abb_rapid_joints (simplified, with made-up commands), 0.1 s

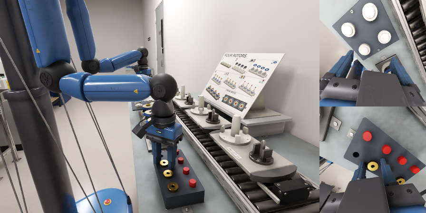R joints 25 -5 97 0 -92 -71, 370 -352 7, 0 0 -100, 71 -70 0, 40. L joints 22 -3 110 0 -107 24, 389 339 90, 0 0 -100, 72 -70 0, 94. Torso joints 845. Base. Camera 282 -776 322, 17 93 -31, 98 -19 -3
T_ROB_R: MoveAbsJ [25.2,-5.4,97.3,0.0,-92.0,-70.7], v10, fine, tool0;
T_ROB_R: g_MoveTo 39.9;
T_ROB_L: MoveAbsJ [21.7,-3.1,109.7,0.0,-106.6,24.1], v10, fine, tool0;
T_ROB_L: g_MoveTo 94.0;
Set_torso [845.0];
Set_base [0.0,0.0,0.0];

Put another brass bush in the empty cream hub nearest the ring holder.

T_ROB_R: g_MoveTo 13.9;
Set_base [0.1,0.1,0.0];
